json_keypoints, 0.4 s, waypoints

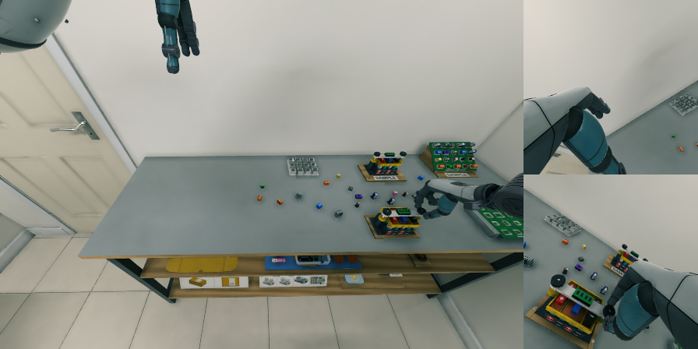R 554 -565 113, 1 0 -100, 100 0 1, 8, tips 19 39 153, 24 79 154, 9 55 93. L 656 159 553, 0 0 -100, -100 0 0, 119, tips 21 14 152, 30 -130 154, 6 -130 154. Base. Camera 186 -2 648, 72 -1 -70, -2 -100 0
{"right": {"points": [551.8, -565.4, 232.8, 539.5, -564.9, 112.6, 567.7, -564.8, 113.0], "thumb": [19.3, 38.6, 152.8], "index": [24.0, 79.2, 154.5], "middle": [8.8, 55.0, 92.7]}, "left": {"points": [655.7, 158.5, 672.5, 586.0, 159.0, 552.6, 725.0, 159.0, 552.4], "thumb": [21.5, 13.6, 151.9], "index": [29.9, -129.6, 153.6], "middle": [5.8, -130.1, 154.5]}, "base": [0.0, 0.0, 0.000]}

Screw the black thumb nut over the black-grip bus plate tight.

{"right": {"points": [551.6, -565.0, 232.8, 535.1, -564.6, 112.5, 571.5, -564.5, 113.1], "thumb": [15.4, 33.5, 152.9], "index": [28.2, 84.1, 154.6], "middle": [8.8, 55.0, 91.9]}, "left": {"points": [655.3, 158.6, 672.8, 585.7, 159.0, 552.9, 724.7, 159.0, 552.7]}}
